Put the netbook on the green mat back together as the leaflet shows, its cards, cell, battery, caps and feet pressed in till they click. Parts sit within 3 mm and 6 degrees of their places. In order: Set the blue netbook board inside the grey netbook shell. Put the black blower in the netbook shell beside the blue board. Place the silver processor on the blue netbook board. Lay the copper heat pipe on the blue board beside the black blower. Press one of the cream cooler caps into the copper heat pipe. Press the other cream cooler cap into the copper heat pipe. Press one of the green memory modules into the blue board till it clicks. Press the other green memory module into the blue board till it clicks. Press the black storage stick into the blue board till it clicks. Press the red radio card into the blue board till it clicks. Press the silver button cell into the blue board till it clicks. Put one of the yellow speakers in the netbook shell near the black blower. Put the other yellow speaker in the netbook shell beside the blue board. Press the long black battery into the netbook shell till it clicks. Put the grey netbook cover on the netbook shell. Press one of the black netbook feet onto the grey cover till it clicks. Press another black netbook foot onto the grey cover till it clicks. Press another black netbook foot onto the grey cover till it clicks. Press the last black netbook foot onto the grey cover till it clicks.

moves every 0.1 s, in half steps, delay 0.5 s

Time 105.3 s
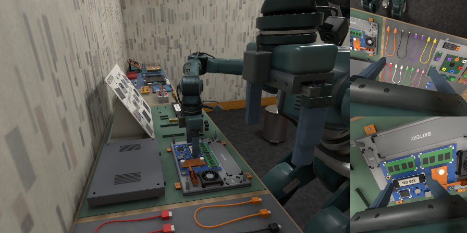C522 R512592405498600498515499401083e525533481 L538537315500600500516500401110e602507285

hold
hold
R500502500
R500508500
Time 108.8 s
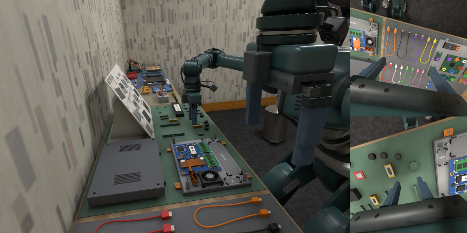C522 R516587454498600498514499401042e546533521 L538537315500600500516500401110e602507285

R504526572
R502532544
R502524518
hold
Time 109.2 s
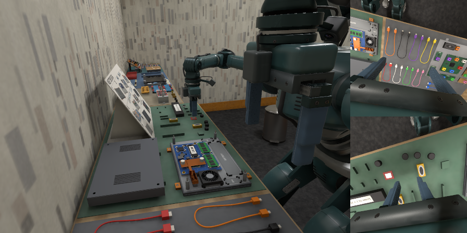C522 R518587477498600499513499401042e565536534 L538536315500600500516500401110e602507285

R500502500
hold
hold
R499510498
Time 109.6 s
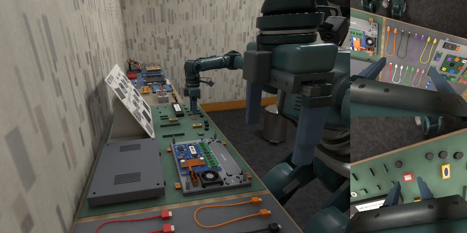C522 R518592491498600499512499401042e577539540 L538537315500600500516500401110e602507285

R499520498
R499524498
R500524500
R502520499
R500514500
R500506500
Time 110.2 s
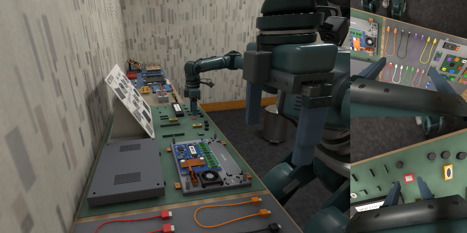C522 R518594491498600499512499401042e577540540 L538537315500600500516500401110e602507285

hold
hold
R500500500
R500500500500500500483
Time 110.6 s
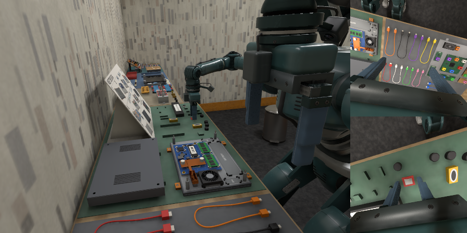C522 R518598491498600499512499401042e577540540 L538537315500600500516500401110e602507285

hold
hold
hold
R499496498
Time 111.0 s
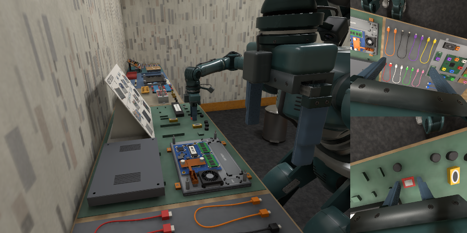C522 R518599491498600499512499401042e577540540 L538537315500600500516500401110e602507285

R498480497500500500495
R496460491
R493448464
R487446432500498500500e444476477
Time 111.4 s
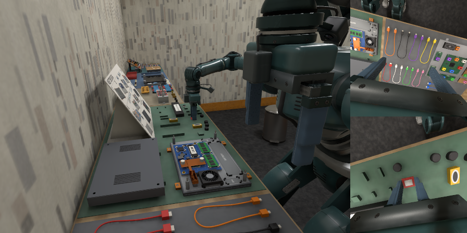C522 R518599491498600499512499401029e577540540 L538537315500600500516500401110e602507285

R480462408e419474464
R477480395
R477496388499498498500
R477500388500498500500
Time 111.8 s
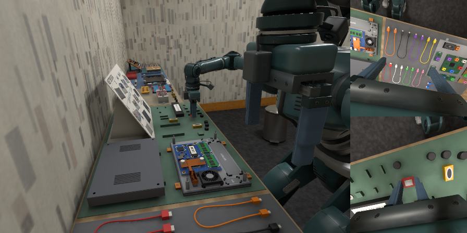C522 R518594489498600499512499401029e576540540 L538537315500600500516500401110e602507285

R478500385
R476500387498498501500e419486419
R476500387e427484414
R476502387498498501500
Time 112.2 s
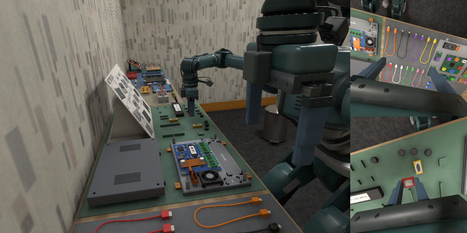C522 R514587469498600499513500401029e561535533 L538537315500600500516500401110e602507285

R476502387
R477502388
R478506393500498500500
R478512404e468502411
